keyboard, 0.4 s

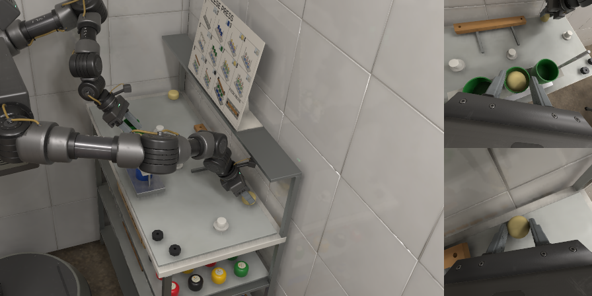R 197 1176 1303, 57 81 14, 24 0 -97, 46. L -196 1053 1449, 68 73 -7, -10 0 -100, 50. Base. Camera 1219, 6 60 80, 100 -9 0

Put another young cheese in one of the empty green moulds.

R> a38 r20 w10 e1 x2 L> d15 r9 w31 q2 j1
